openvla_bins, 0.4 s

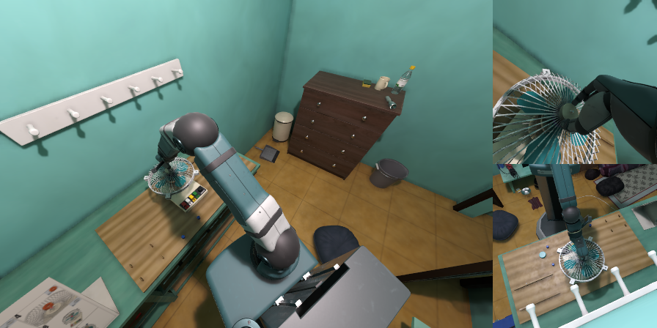R -412 25 864, -1 64 77, -74 -52 42, 21, tips 15 21 124, 15 70 126, 7 44 63. Base. Camera 1666, 0 -64 -77

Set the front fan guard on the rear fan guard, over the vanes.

128 132 133 129 129 128 17 128 121 130 127 135 130 128 128 128 128 128 128
